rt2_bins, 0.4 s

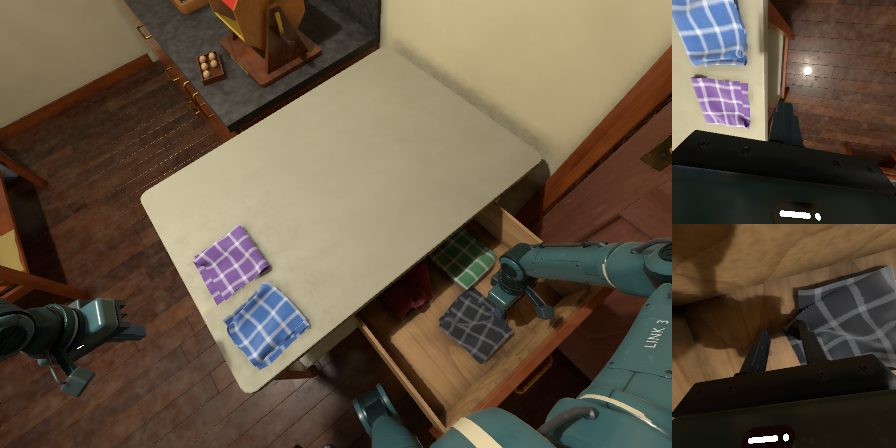R 139 -552 670, -31 1 -95, -5 100 2, 41. L 490 124 957, 0 -17 -99, 10 98 -17, 0. Base. Camera 209 -175 1505, 41 -17 -90, -56 -83 -9

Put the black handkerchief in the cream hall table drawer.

0 128 128 122 128 128 128 160 128 128 128 128 128 128 255 128 128 128
